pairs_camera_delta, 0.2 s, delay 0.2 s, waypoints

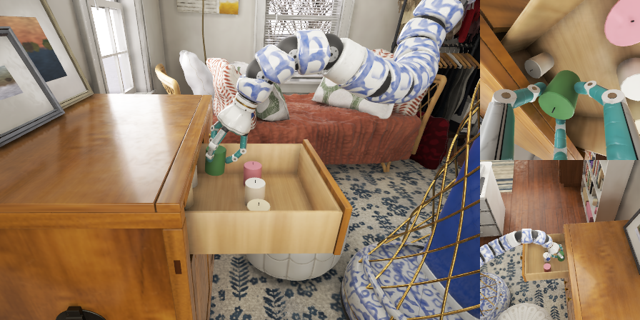R -63 -17 714, -47 77 43, 48 63 -61, 52, tips 0 -33 146, 30 17 146, -30 19 146. Camera 1141, 2 -89 -46

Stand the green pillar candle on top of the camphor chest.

position x=+0 y=-11 z=-6 rotation rx=+0.1 ry=-0.2 rz=+0.0 grip=-15 thumb thumb_x=+0 thumb_y=+9 thumb_z=-3 index index_x=-11 index_y=-7 index_z=-4 middle middle_x=+10 middle_y=-10 middle_z=-4
